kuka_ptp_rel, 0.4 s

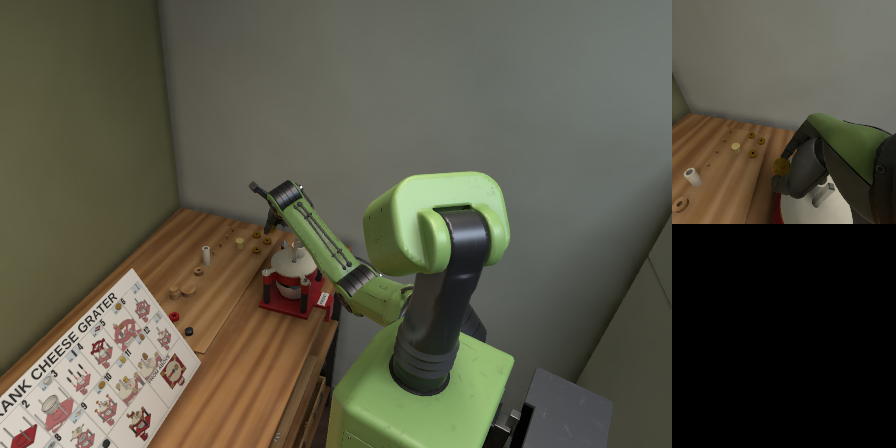R joints 44 33 70 -84 75, 653 -504 1079, 41 9 -91, 12 -99 -4, 14, tips 15 27 124, 15 67 125, 6 44 66, -10 42 59. Torso joints 795. Base. Camera -28 376 1849, 40 -73 -56, -85 -53 9

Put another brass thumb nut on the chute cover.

PTP_REL {A1 2.12, A2 2.06, A3 -11.58, A4 9.83, A5 -5.06}
GRIP(0.0)
